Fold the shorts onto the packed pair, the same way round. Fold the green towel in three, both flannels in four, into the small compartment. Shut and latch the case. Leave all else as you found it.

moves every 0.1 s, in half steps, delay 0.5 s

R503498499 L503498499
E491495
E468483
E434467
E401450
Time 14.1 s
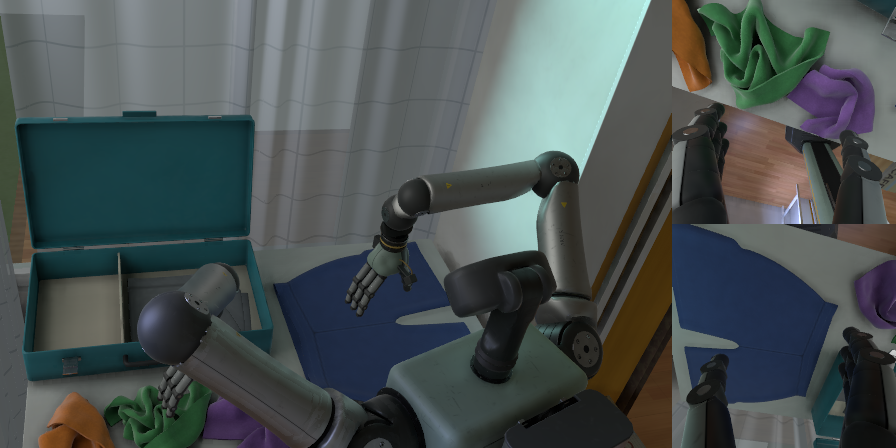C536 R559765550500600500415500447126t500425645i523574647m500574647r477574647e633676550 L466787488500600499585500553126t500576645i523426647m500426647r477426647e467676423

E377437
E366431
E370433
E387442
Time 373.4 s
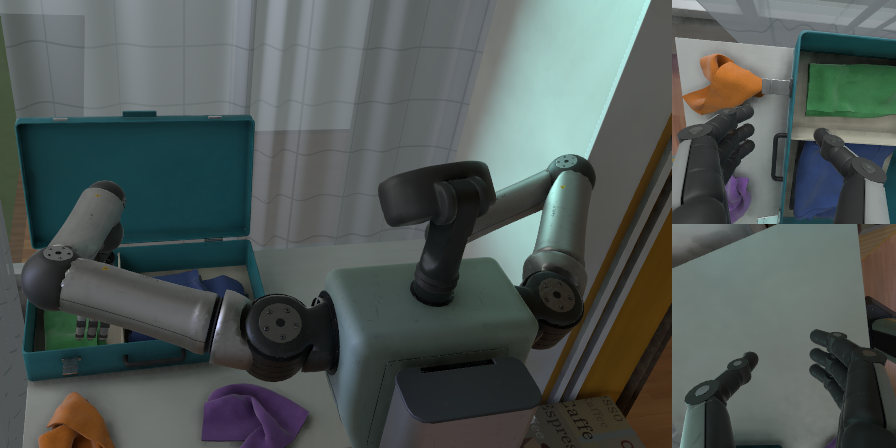C536 R595787548516598515509513401059t500461645i523538647m500538646r477538647e643679553 L403779523483598496475500597069t500544645i523458647m500458647r477457647e415689456

Lt500510497i500489492r500487491
Lt500505498i500493494
hold
L503498495500496500500t500498500m500503500
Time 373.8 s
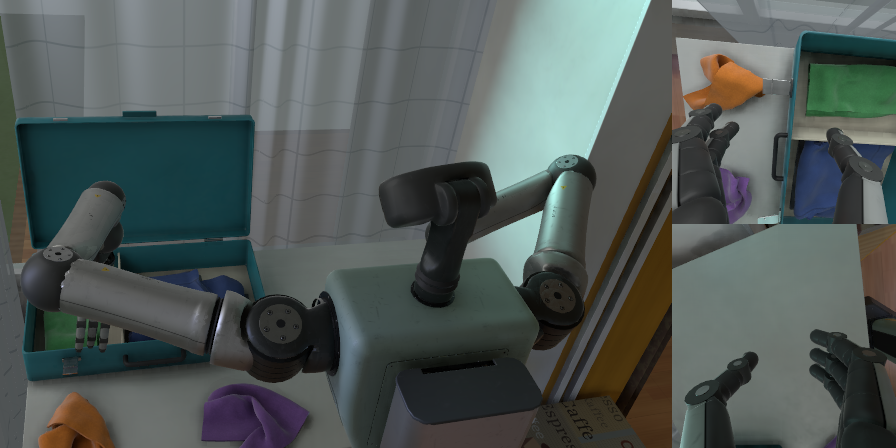C536 R595787548516598515509514401059t500461645i523538647m500538646r477538647e643679553 L403779523483598496475500597111t500564648i523416641m500435648r477416641e415689456

L505500489503490499500t500494500m500507500
L508502479506484496500t500490500m500510500
L510502469507476494500t500489500m500511500
L512504466507472494500t500491499m500511499
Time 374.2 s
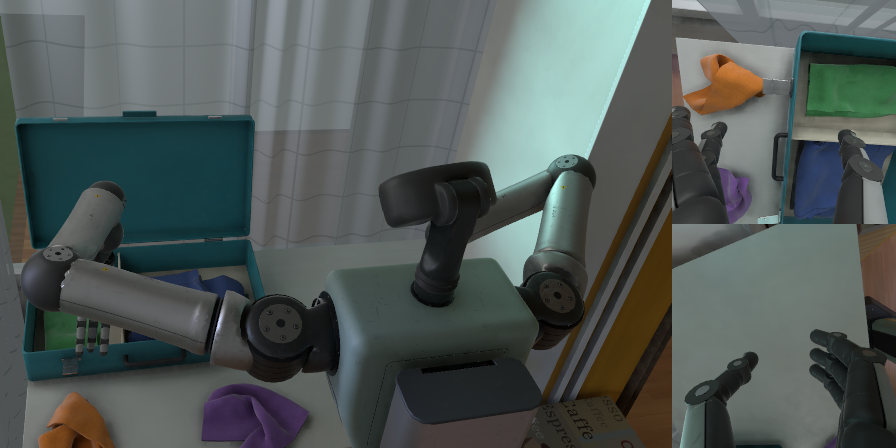C536 R595787548516598515509514401059t500461645i523538647m500538646r477538647e643679553 L403779523483598496475500597126t500574645i523399631m500426647r477398630e415689456

L512504466507472494500t500492499m500510499
L512506466507470494500t500494499m500510499
L512506466507470494500t500494500m500510500
L512508466507470494500t500493500m500511500
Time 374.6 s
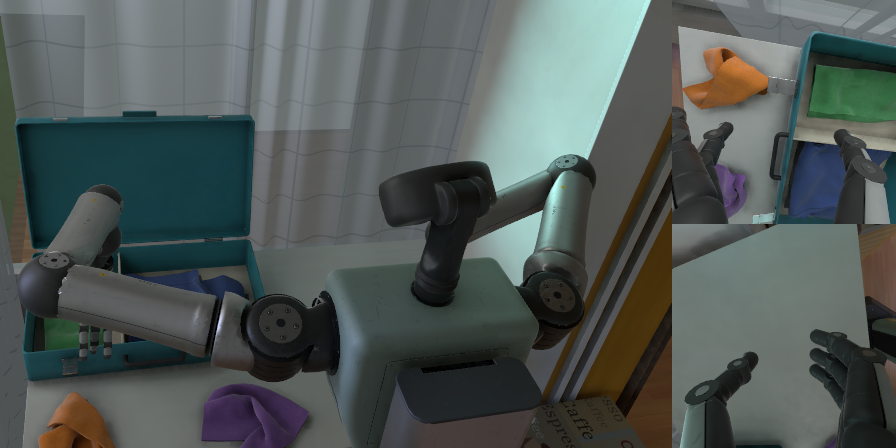C536 R595787548516598515509514401059t500461645i523538647m500538646r477538647e643679553 L404780520485599497466498594115t500567646i523398629m500435647r477398629e415690453

L511508468508472493500t500492500m500512500
L511508468508472493500t500491500m500512500
L510508465507472494500t500491500m500512500
L510508465507470494500t500491500m500512500
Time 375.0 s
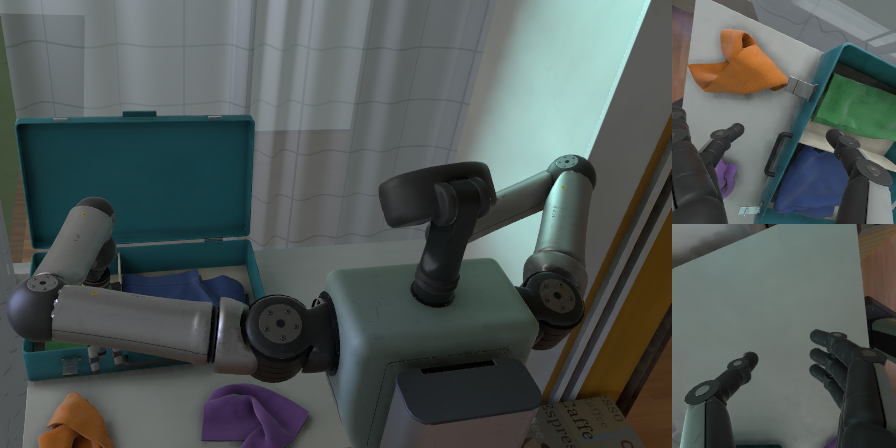C536 R595787548516598515509514401059t500461645i523538647m500538646r477538647e643679553 L406781513490599500446495584093t500558645i523398629m500447646r477398629e414693444

L511508468507472494500t500491500m500511500
L510508469507472494500t500491500m500505500
L510510469505470494500t500491500m500504500
L508510468503470495500t500490500
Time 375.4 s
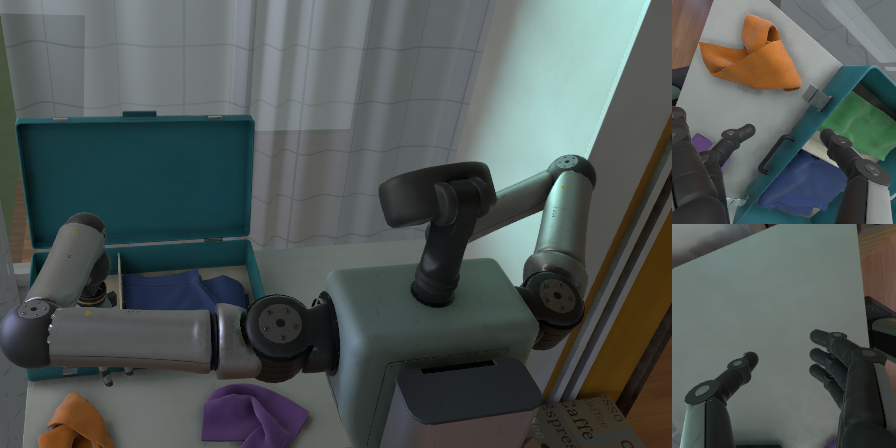C536 R595787548516598515509514401059t500461645i523538647m500538646r477538647e643679553 L408783506494600504429493570072t500551645i523398629m500461646r477398629e414697434

L510510469502470496500t500489500
L510510469501470498500t500497499i500501501m500506499r500501500
L510510469499470497500t500489497i500504504m500519494r500503503
L509510471499470497500t500498500i500499500m500499501r500499499
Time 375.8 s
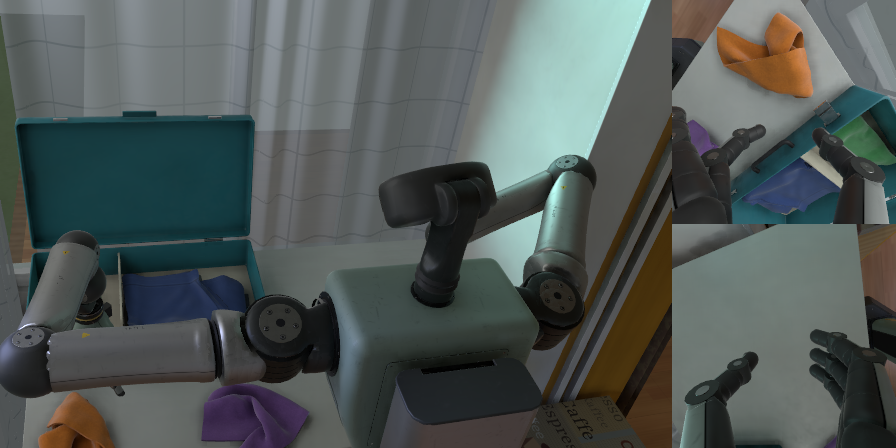C536 R595787548516598515509514401059t500461645i523538647m500538646r477538647e643679553 L410786500497600508415493552052t500541645i523398629m500471646r477398629e416700424

L509512471499468497500t500497500i500499500m500500501r500499499e505498485
L509512471499468497500t500500501m500490503r500499499e506496483
L509512471499470497500i500499499r500498498e506494483
L509514471499470497500r500496496e507496481
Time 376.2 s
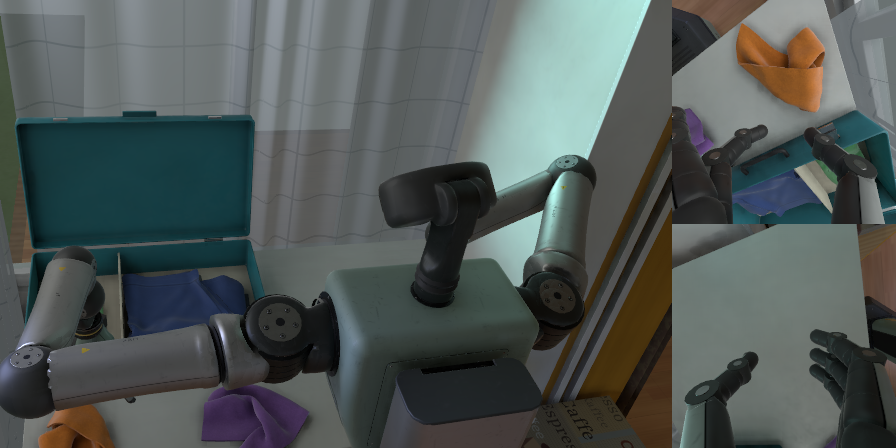C536 R595787548516598515509514401059t500461645i523538647m500538646r477538647e643679553 L412789493498600508405495531040t500533645i523398629m500475646r477399630e418703417

L507514470501470498500r500497497e508494479
L507514470501470498500r500497497e509500482
L507514470499470497500m500499500r500496497
L507518470499470497500
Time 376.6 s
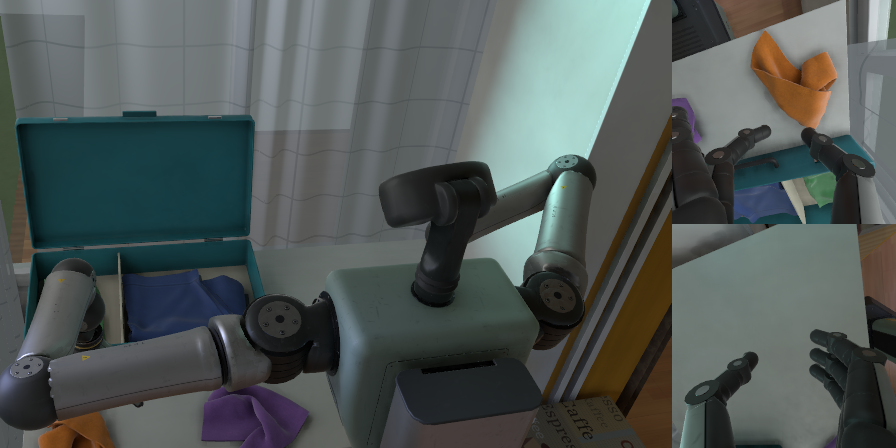C536 R595787548516598515509514401059t500461645i523538647m500538646r477538647e643679553 L413791487498600507400497509035t500529645i523398630m500476646r477400632e420703412

L507520470499470497500r500498498
L510520469501470498500
L510522469501470498500
L508526468500470496500
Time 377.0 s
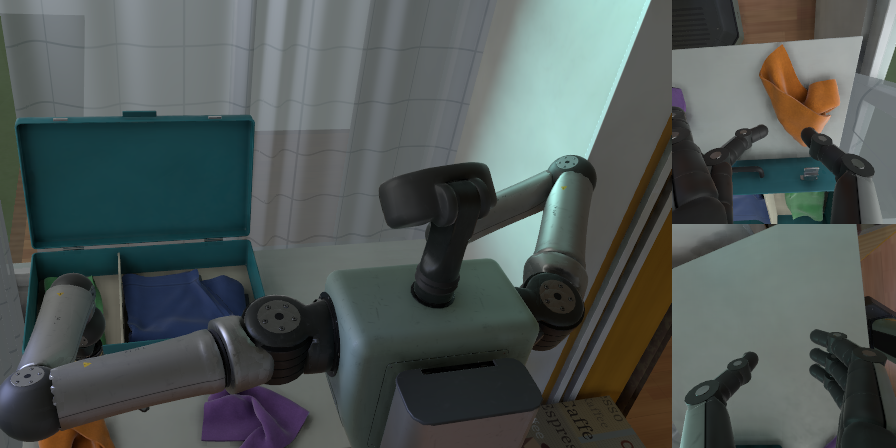C536 R595787548516598515509514401059t500461645i523538647m500538646r477538647e643679553 L415795481498600506401499485038t500529645i523397629m500474647r477400631e422702407

L507532466499470493500
L506536468499472493500e508508488
L506538469499474493500e506510492
L505532476498478495500e503504495
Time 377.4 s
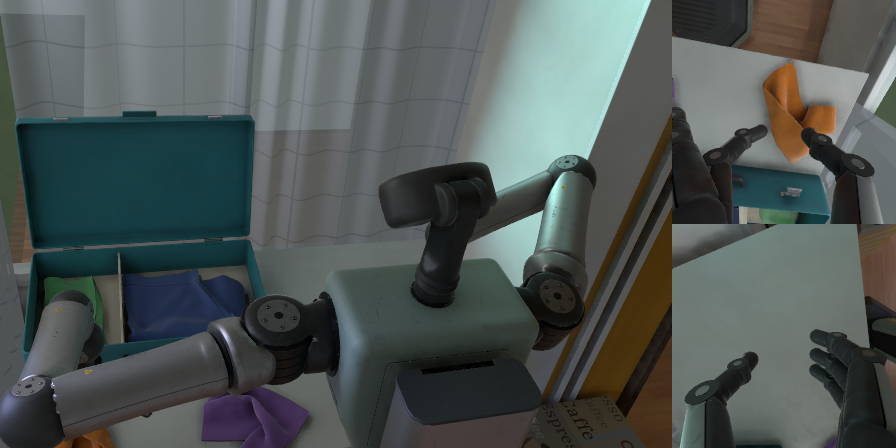C536 R595787548516598515509514401059t500461645i523538647m500538646r477538647e643679553 L416800475498600505407501464038t500529645i523397629m500473647r477397629e424702403

L505524480500484496500e502500496
L504516486499492497500e501502498
L503506493500496500500
hold
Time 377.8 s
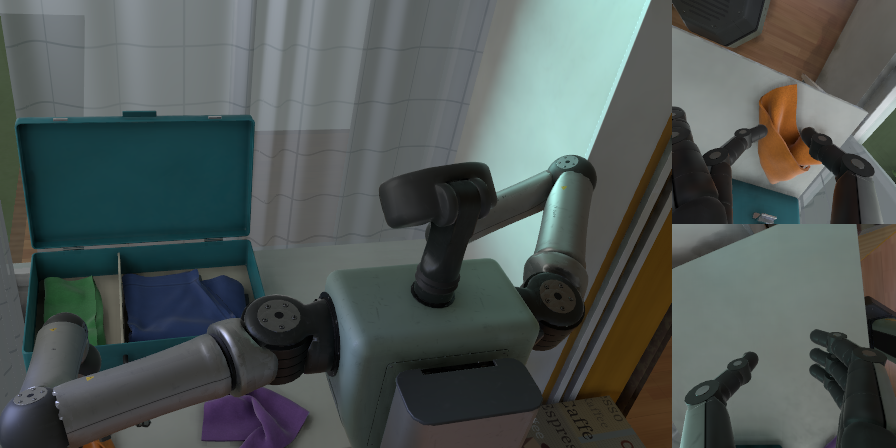C536 R595787548516598515509514401059t500461645i523538647m500538646r477538647e643679553 L417807468502600504417504444038t500529645i523397629m500473647r477397629e426703400

L503498499500500500500
hold
L503500499t500497500m500503500
L507504499t500496500m500504500
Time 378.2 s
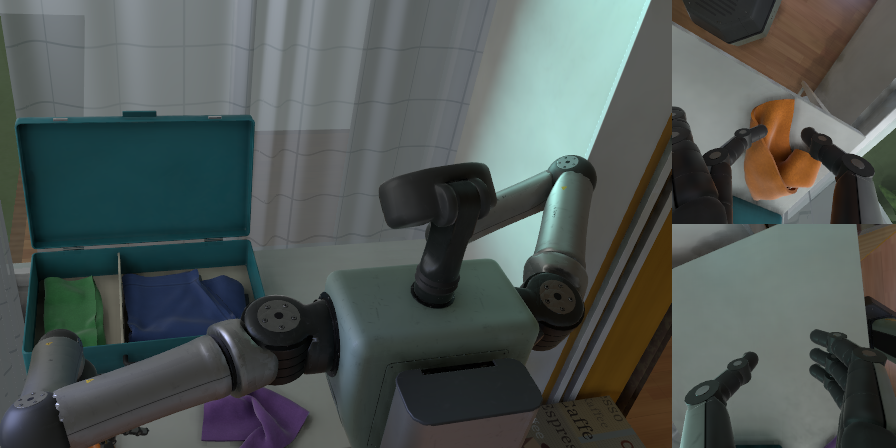C536 R595787548516598515509514401059t500461645i523538647m500538646r477538647e643679553 L418812464505600504423506436038t500529645i523397629m500473647r477397629e426704398

L512508499501500498500t500499500m500501500
L513514500t500493498i500502502m500511497r500502502
L513518500503500499500t500499500i500501500m500501500r500500501
L512520499503500499500t500497500m500505499
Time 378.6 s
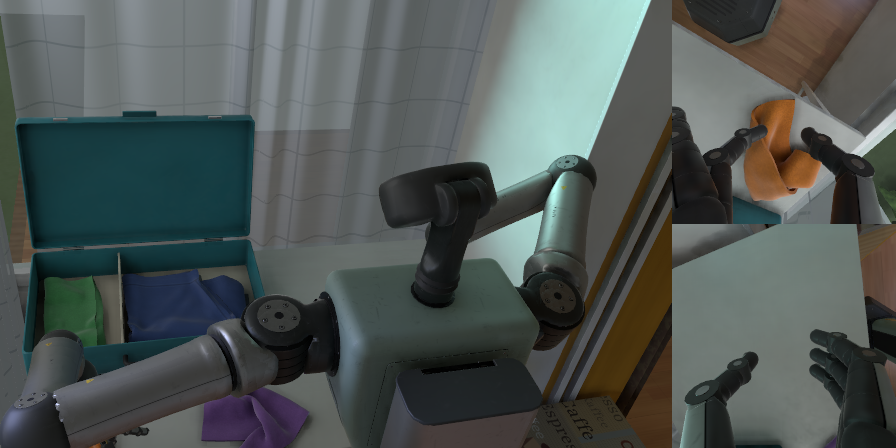C536 R595787548516598515509514401059t500461645i523538647m500538646r477538647e643679553 L418813465505600504424506436038t500529645i523397629m500473647r477397629e426704398

L508520497t500490498i500503502m500513496r500502502
L505520498t500500501i500496496m500498501r500500499
L504520500i500496496
L504518500503500499500i500496497r500498498e490490517
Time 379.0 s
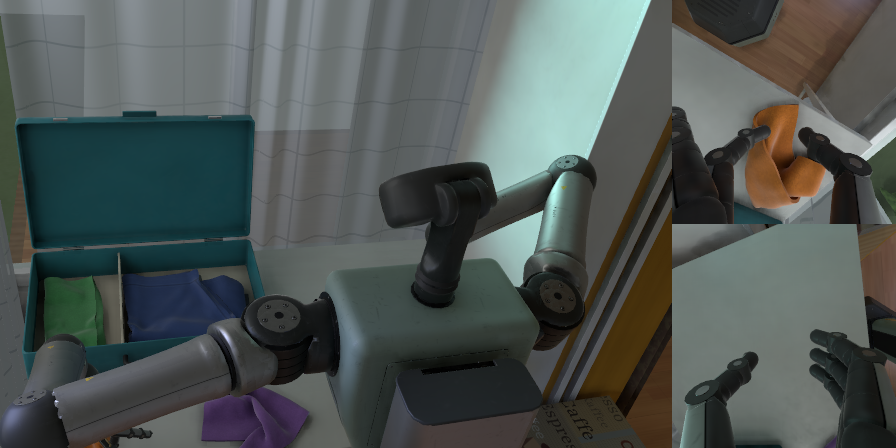C536 R595787548516598515509514401059t500461645i523538647m500538646r477538647e643679553 L420815465506600504424507436028t500525644i523398629m500479646r477398630e426704399

L503514499i500496496r500496496e490486517
L503512499500500500500r500496496
L502506501i500497497
hold
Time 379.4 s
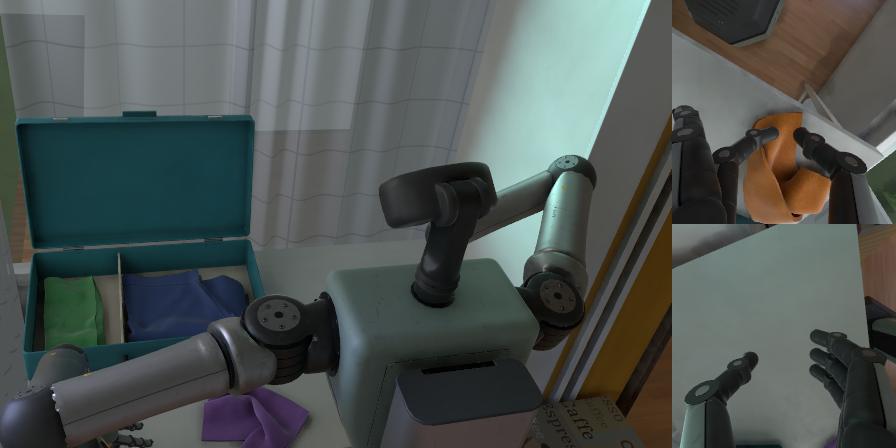C536 R595787548516598515509514401059t500461645i523538647m500538646r477538647e643679553 L421820464506600505424508436018t500520644i523402633m500485645r477400631e425704401

hold
hold
L504502497r500496496
Lt500502500
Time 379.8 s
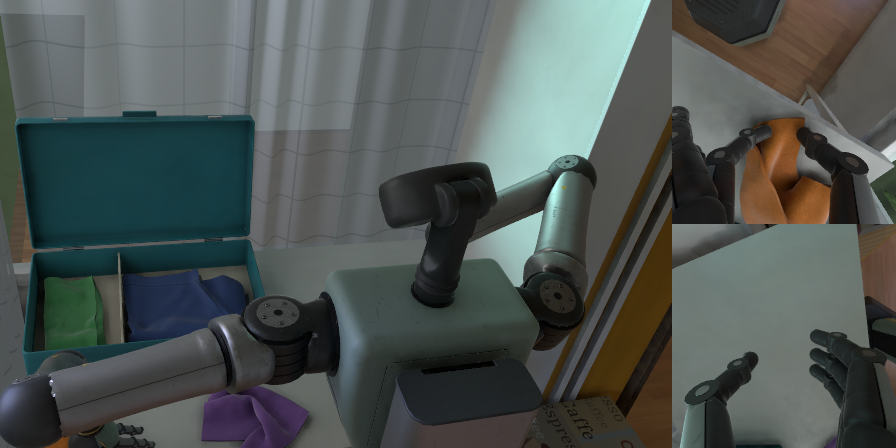C536 R595787548516598515509514401059t500461645i523538647m500538646r477538647e643679553 L421824465506600505424508436028t500523645i523399630m500478647r477401632e423702404

L503500499
hold
Lr500496496
Lt500502501
hold
Lt500501501m500501500
L502502496t500496499i500502502m500509497r500497497
Lt500490497i500506505m500517494r500500499
Lt500488496m500519493r500503503
L503500499t500486495i500506505m500519492r500504503
Lt500491498i500506505m500509497r500504503
L503498499t500496500i500507505m500503501r500504503
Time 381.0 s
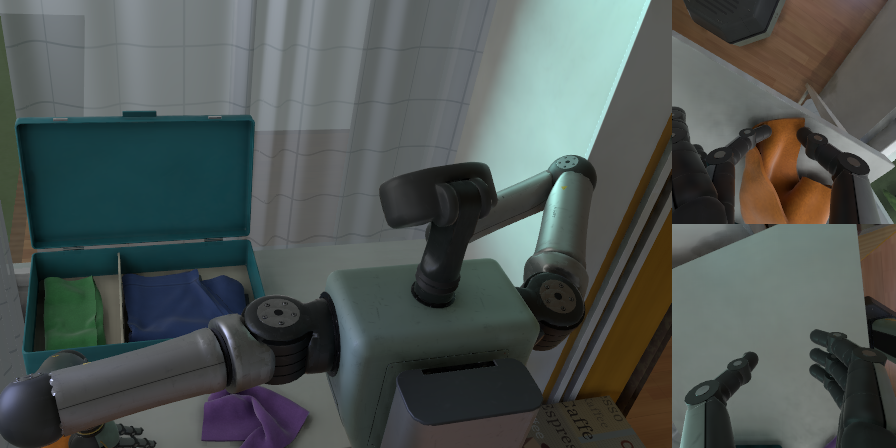C536 R595787548516598515509514401059t500461645i523538647m500538646r477538647e643679553 L421824465506600505424508436028t500524645i523397629m500478647r477402633e423702405

L503500499t500498501i500507505m500499502r500505504
Lt500499501i500507504m500498502r500503502
Li500506504m500498502r500500499
L503502499t500500501i500503502m500498502r500497498
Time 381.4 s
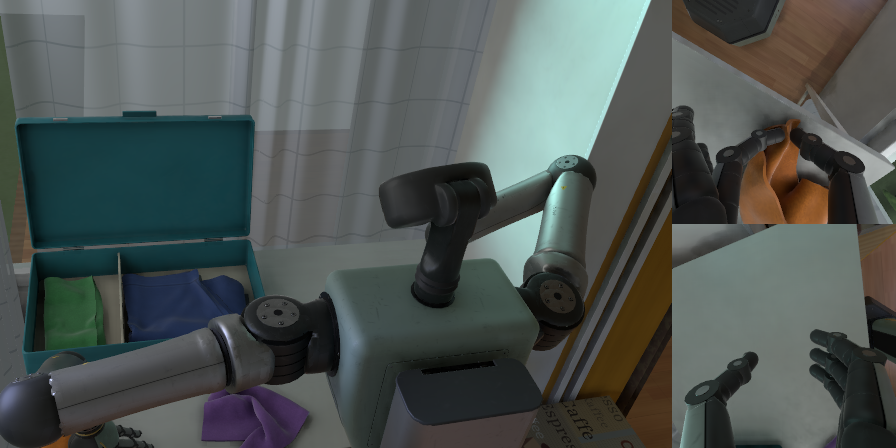C536 R595787548516598515509514401059t500461645i523538647m500538646r477538647e643679553 L421824464506600505424508436003t500515642i523403634m500494641r477406636e423702405

Li500499499m500498502
Lt500501501i500497498m500498501r500497498
Lt500503501i500491494m500496501r500495496
L503500499t500505501i500487491m500493501
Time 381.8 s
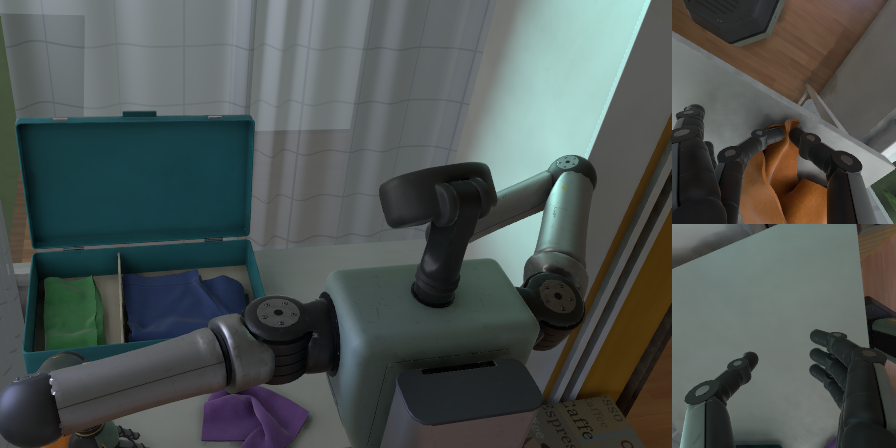C536 R595787548516598515509514401059t500461645i523538647m500538646r477538647e643679553 L421824465506600505424508436005t500515643i523410639m500492643r477411640e423702405

Li500488490m500492501r500493495
Lt500505501i500492493m500493501
L502502496t500505502m500494502
Lt500501501m500502500r500494495
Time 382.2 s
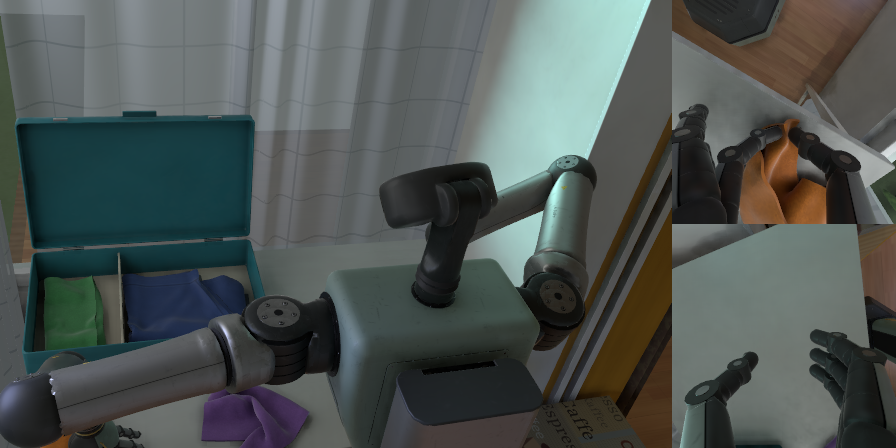C536 R595787548516598515509514401059t500461645i523538647m500538646r477538647e643679553 L421824465506600505424508436006t500514644i523412640m500490645r477408638e423702405

Lt500496499i500498498m500510497r500498498
Lt500491497i500501501m500518493r500502502
Lt500491497i500504503m500517493r500506505
L501500498t500490496i500505504m500515493r500506505
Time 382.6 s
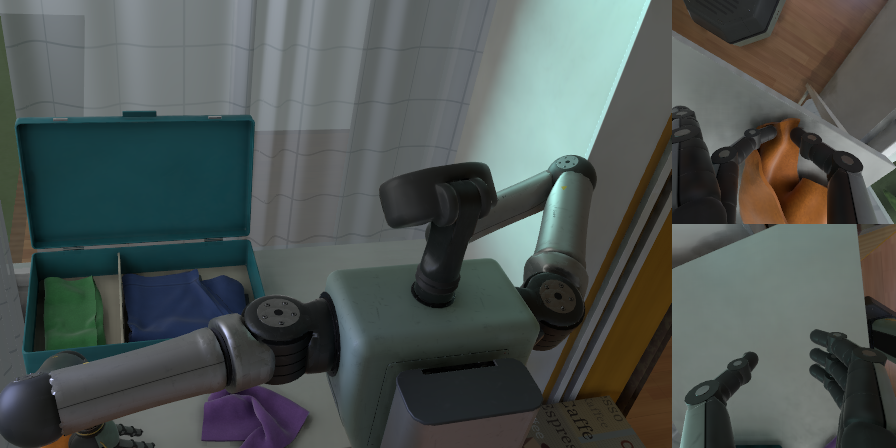C536 R595787548516598515509514401059t500461645i523538647m500538646r477538647e643679553 L421824465506600506424508436015t500516644i523401632m500484646r477403634e423702405

Lt500492497i500506504m500512495r500506505
L503500499t500494498i500506504m500509496r500506504
L503502499t500495499m500508498r500505504
Lt500496499i500505503m500506498
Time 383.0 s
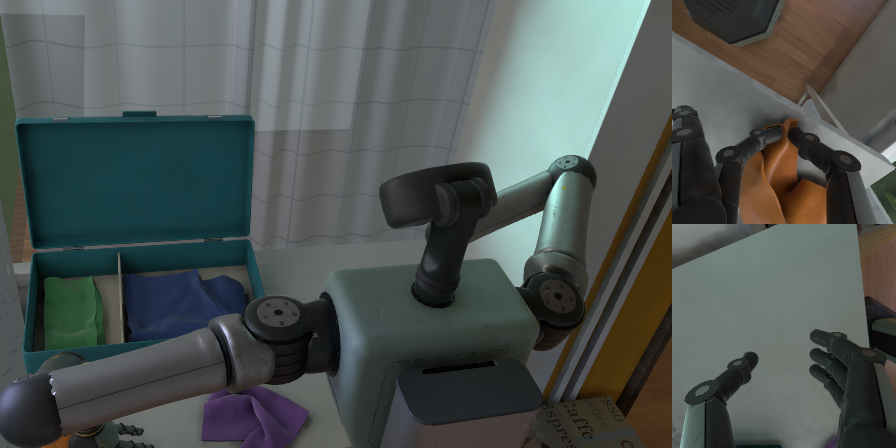C536 R595787548516598515509514401059t500461645i523538647m500538646r477538647e643679553 L421824464506600505424508436003t500513643i523403634m500492643r477401632e423702405

Lt500497500i500505503m500505499r500505503
Lt500490496i500503502m500515493r500501500
Lt500482491m500527484
L501502498t500477488i500501501m500533479r500502501
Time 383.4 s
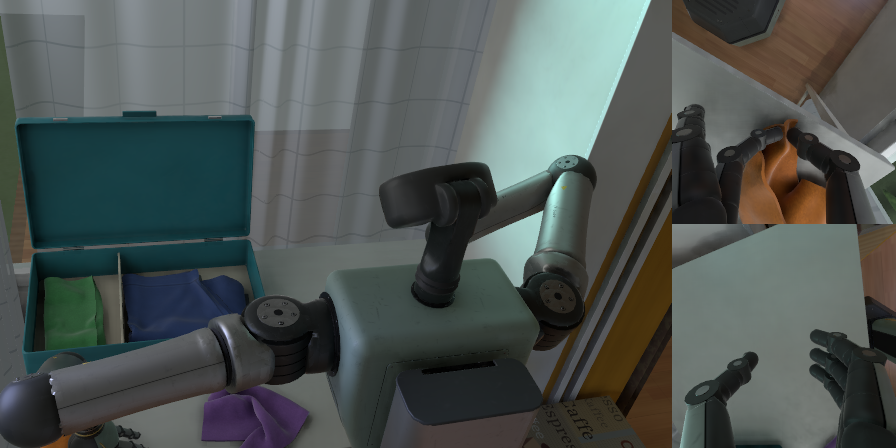C536 R595787548516598515509514401059t500461645i523538647m500538646r477538647e643679553 L421825464506600505424508436003t500512643i523410639m500492644r477409639e423702405

L501500498r500505503
Li500501500m500532479r500507504
L501502498i500499499m500533479
Li500499499
Li500502501r500502501
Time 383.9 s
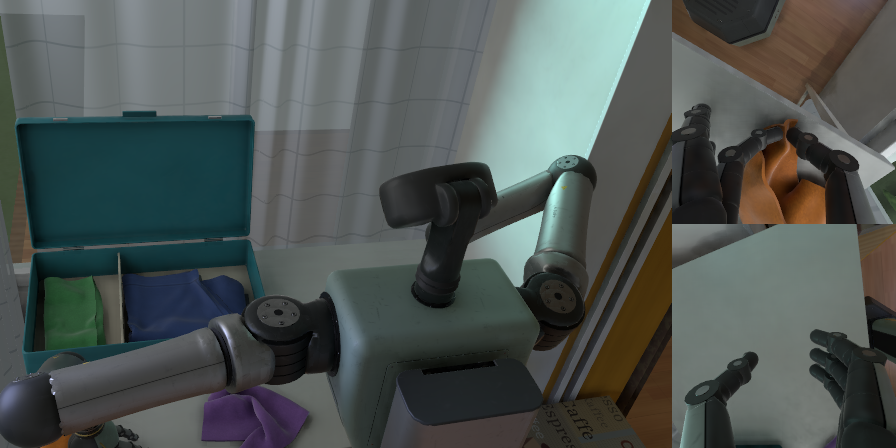C536 R595787548516598515509514401059t500461645i523538647m500538646r477538647e643679553 L421824464506600505424508436002t500512643i523414642m500492644r477412640e423702405

Lr500502501
hold
Li500503501
Lr500501500
Li500502501
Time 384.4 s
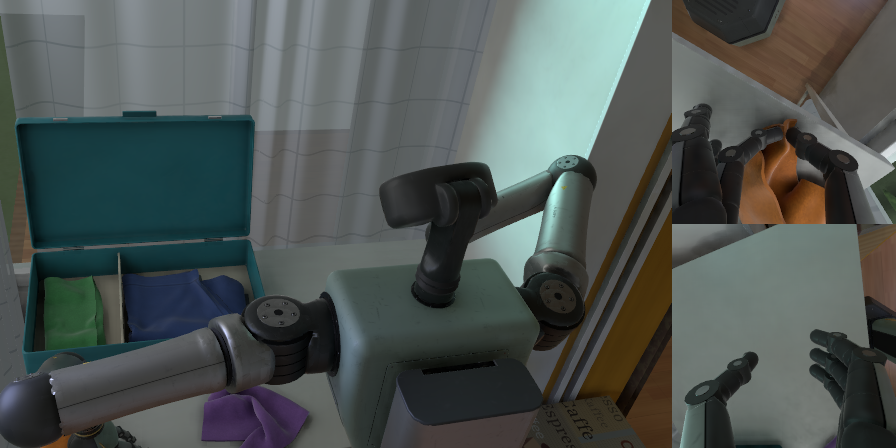C536 R595787548516598515509514401059t500461645i523538647m500538646r477538647e643679553 L421824464506600505424508436001t500511643i523416643m500492644r477419644e423702405

Li500503501r500501500
Li500503501r500502500
hold
L502498501
L502496501e495490506
L502494501502502501500e497490507
L501490503
L501486503501502503500t500477487
L503484504m500533478
L501480507501504503500
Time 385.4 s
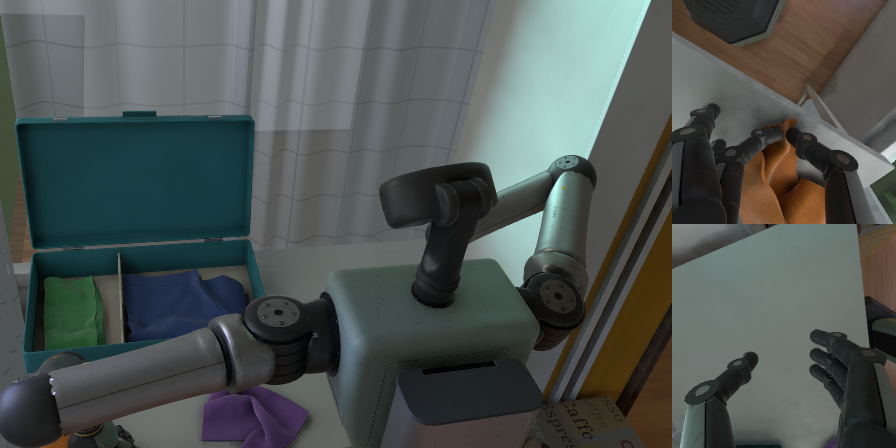C536 R595787548516598515509514401059t500461645i523538647m500538646r477538647e643679553 L421824464506600506424508436001t500511643i523422645m500492644r477423645e423702405

L499474511501506503500
L500466513501506503500
L502462519502506505500
L502460523502510505500
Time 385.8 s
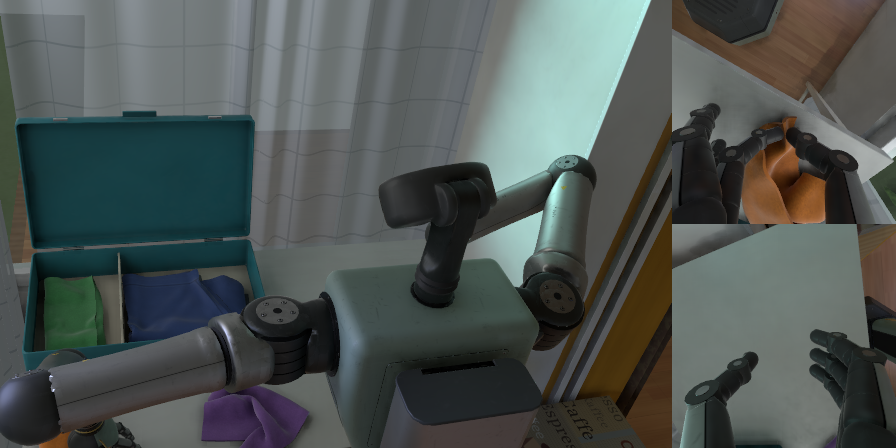C536 R595787548516598515509514401059t500461645i523538647m500538646r477538647e643679553 L421822465506600506423508437001t500511643i523422645m500492644r477423645e423701405

L501462527500512504500
L502464529500512504500
L502466534500514504500
L503468537501516503500
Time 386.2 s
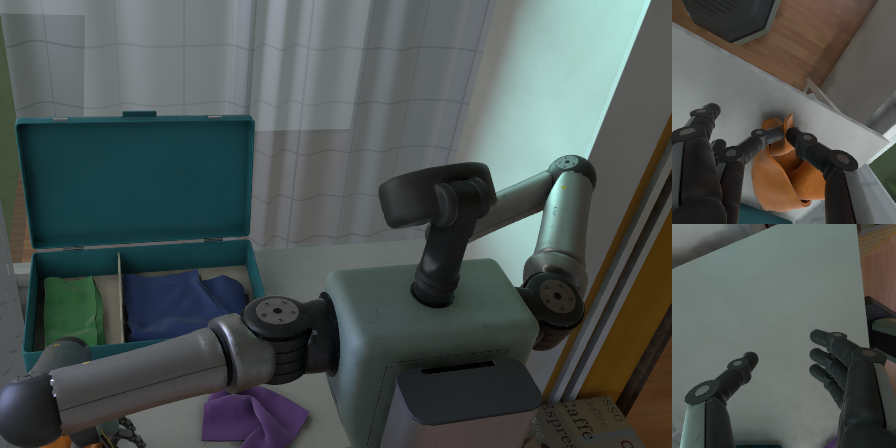C536 R595787548516598515509514401059t500461645i523538647m500538646r477538647e643679553 L420816468504600507420507440001t500511643i523422645m500492644r477423645e423700404

L504468537499518502500
L504470539498518504500
L505470542500518504500
L506472543500518504500
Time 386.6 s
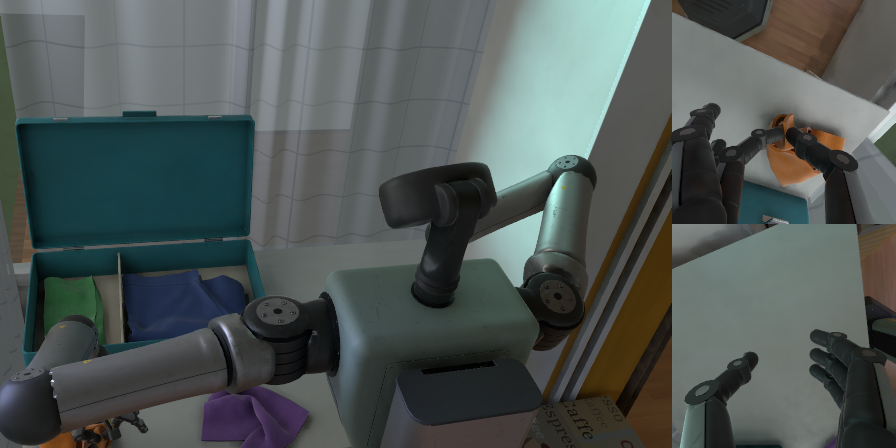C536 R595787548516598515509514401059t500461645i523538647m500538646r477538647e643679553 L420809474501600507415505447001t500511643i523422645m500492644r477423645e423700404

L505470540499516502500
L505468540499516502500
L506468538499518502500
L507468537499518502500
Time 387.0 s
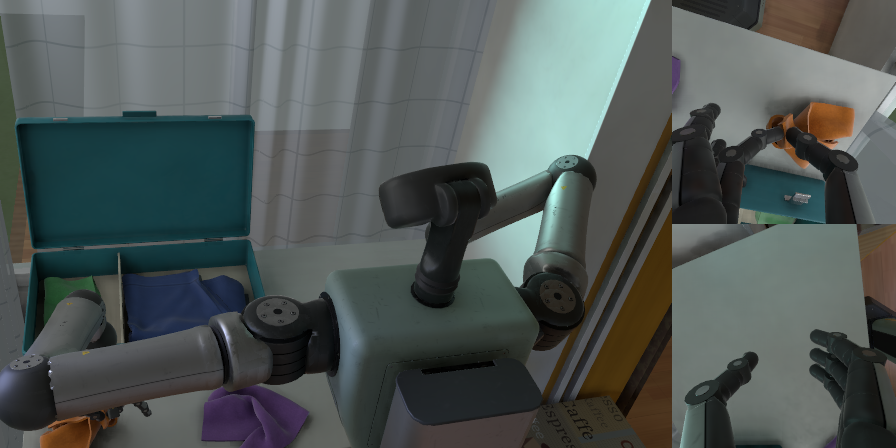C536 R595787548516598515509514401059t500461645i523538647m500538646r477538647e643679553 L420802483500600507409503459001t500511643i523422645m500492644r477423645e420700410

L507466537499518502500
L507464537499520502500
L508464535499520502500
L508462535499520502500
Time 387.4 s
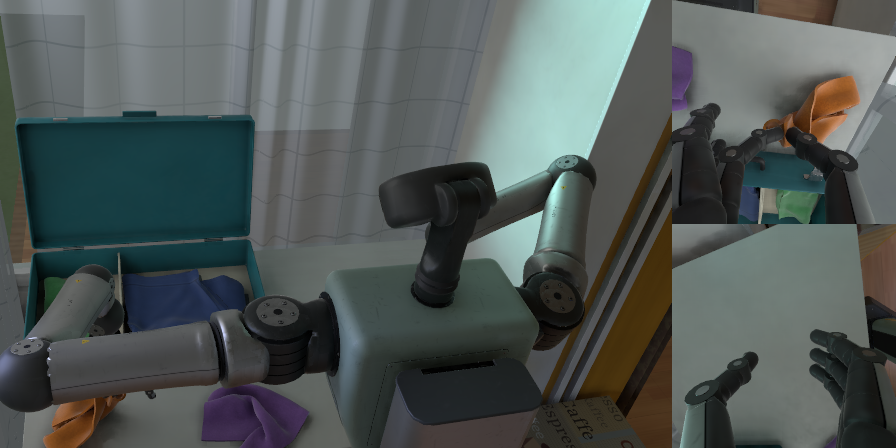C536 R595787548516598515509514401059t500461645i523538647m500538646r477538647e643679553 L421797491499600507405501469001t500511643i523422645m500492644r477423645e418700417

L510462536499520502500
L511460534499520502500
Re500502500 L510464531499518502500e496486538
L510466525499516502500e497478534
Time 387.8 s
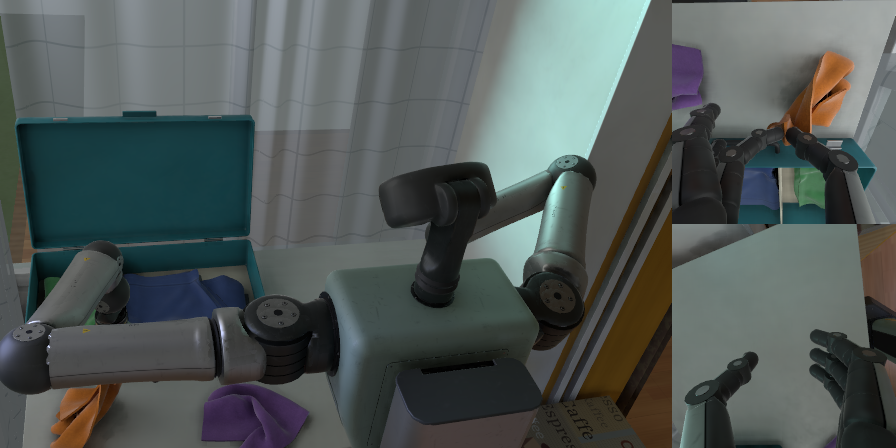C536 R595787548516598515509514401059t500461645i523538647m500538646r477538647e643679553 L422789500499600506401500485001t500511643i523422645m500492644r477423645e416699425

Re500500500 L509466522499516502500e497472530
L514466518500518500500e502468525
L513458519500518500500e502462525
L516454518499518502500e502458525
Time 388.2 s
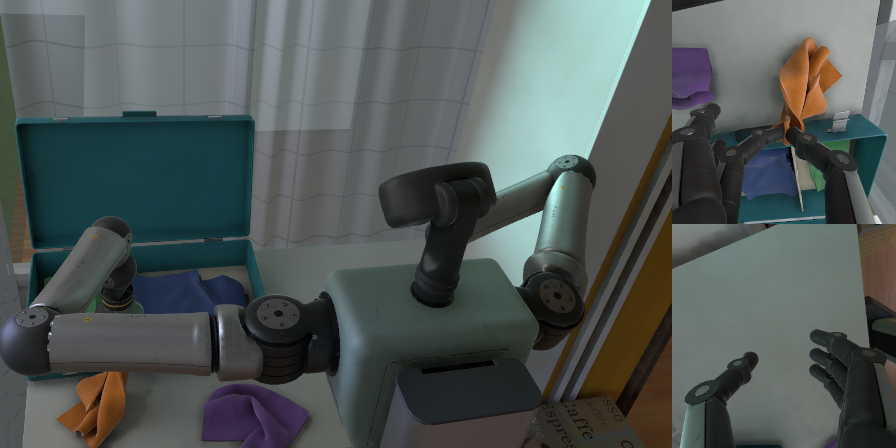C536 R595787548516598515509514401059t500461645i523538647m500538646r477538647e643679553 L424781508499600506400499500001t500511643i523422645m500492644r477423645e415699432

L517456515499518502500e503458521
L518452513499518502500e504460520
L517452510500516500500e506460516
L518452509502516501500e507460512
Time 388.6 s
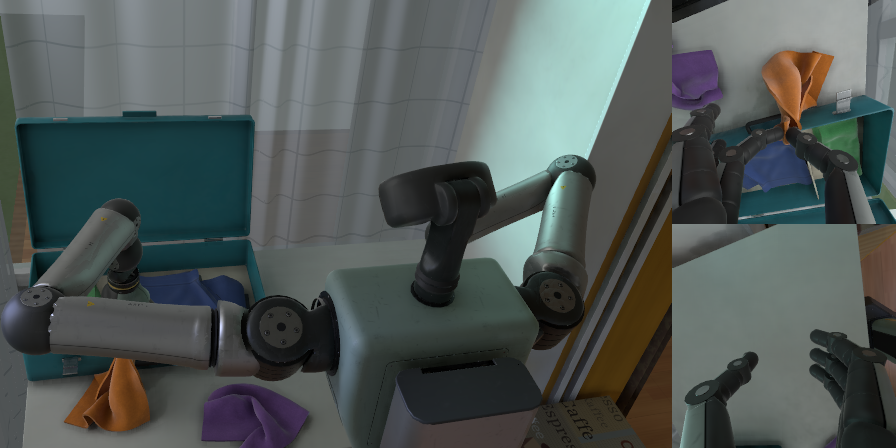C536 R595787548516598515509514401059t500461645i523538647m500538646r477538647e643679553 L426774513499600506401498513001t500511643i523422645m500492644r477423645e414694438

L518452509501516503500e508456511
L518450509499516502500e509456513
L520450509500514500500e511458514
L523452508500516500500e512460512
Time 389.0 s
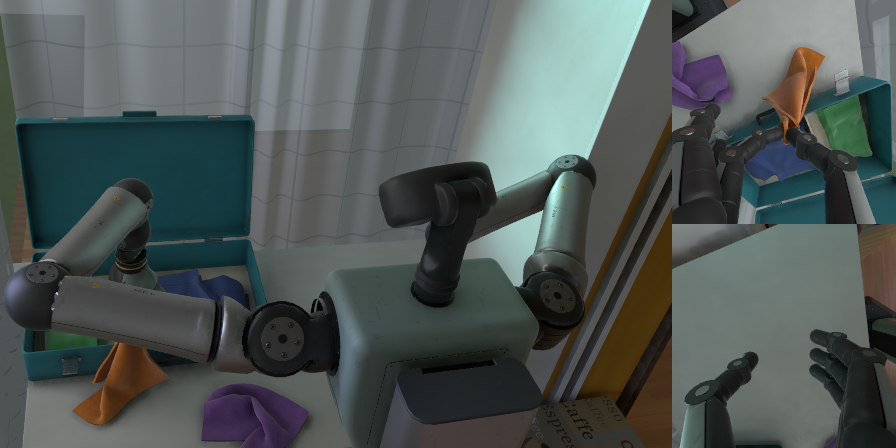C536 R595787548516598515509514401059t500461645i523538647m500538646r477538647e643679553 L429765516498600505403497526001t500511643i523422645m500492644r477423645e415685442

L523452508502516501500e513460510
L523454508501516503500e512462512
L523458507499516502500e512464512
L518470504500510500500
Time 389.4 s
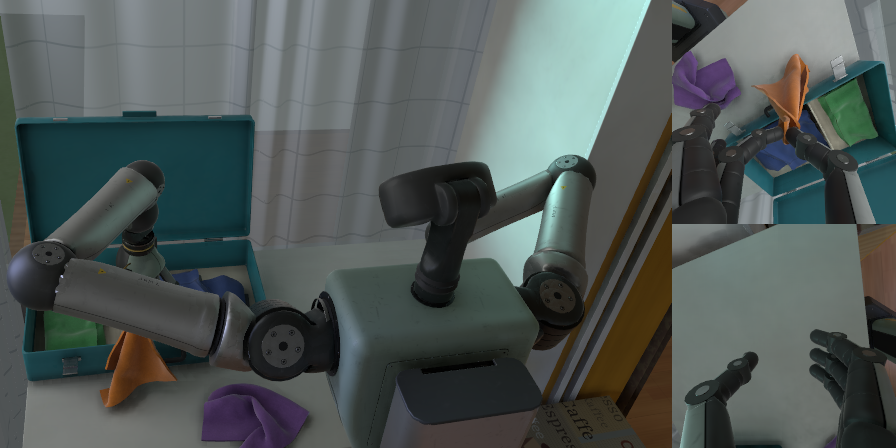C536 R595787548516598515509514401059t500461645i523538647m500538646r477538647e643679553 L432755518498600506407496536001t500511643i523422645m500492644r477423645e417677443

hold
hold
hold
hold
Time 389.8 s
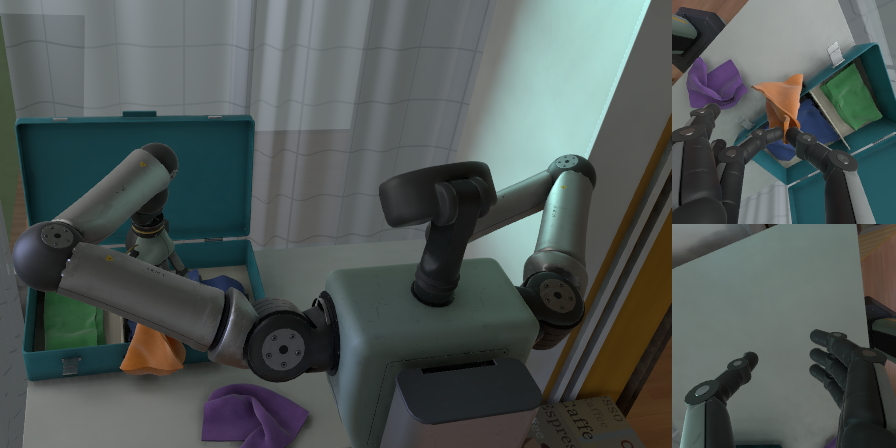C536 R595787548516598515509514401059t500461645i523538647m500538646r477538647e643679553 L436745521498600507412495547001t500511643i523422645m500492644r477423645e419669445

hold
hold
hold
hold
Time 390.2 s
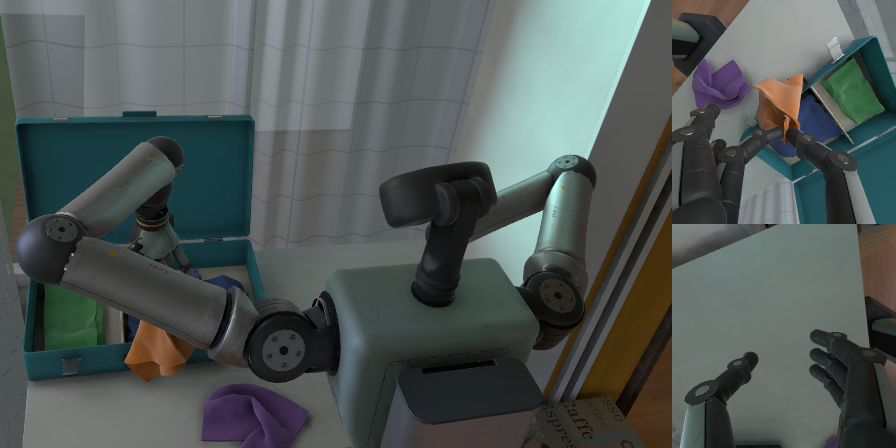C536 R595787548516598515509514401059t500461645i523538647m500538646r477538647e643679553 L438743521498600507413495550001t500511643i523422645m500492644r477423645e420666446

hold
hold
hold
hold
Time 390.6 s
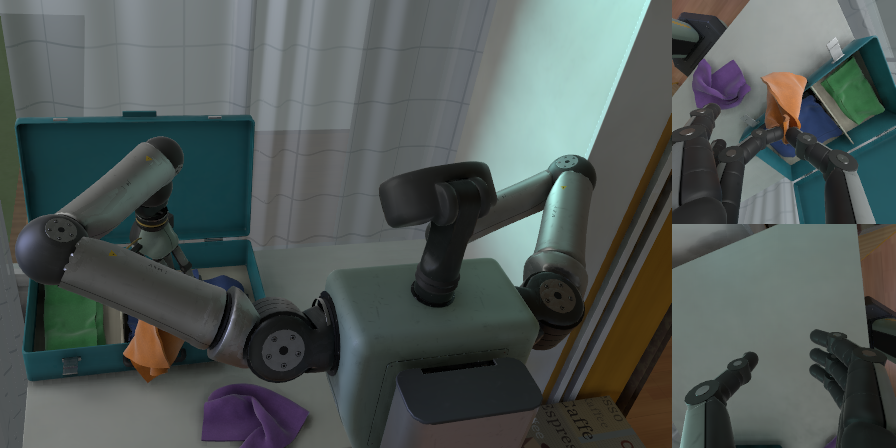C536 R595787548516598515509514401059t500461645i523538647m500538646r477538647e643679553 L438743521498600507413495549001t500511643i523422645m500492644r477423645e420666446

hold
L514480502500508500500
L525464507499514502500
L532456511501514503500
